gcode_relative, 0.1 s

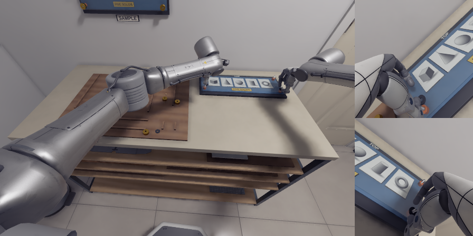R 818 -449 35, 0 0 -100, 100 3 0, 14, tips 16 30 122, 18 72 124, 7 47 80, -11 44 71. L 832 -72 48, -1 0 -100, -99 16 1, 14, tips 16 -30 122, 17 -73 124, 7 -47 80, -11 -43 71. Base. Camera 135 6 520, 66 7 -75, 11 -99 0

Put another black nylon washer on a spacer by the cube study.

T2 G91 G1 X-0.2 Y-0.1 Z4.6 A0.0 B0.0 C0.0 S14.4
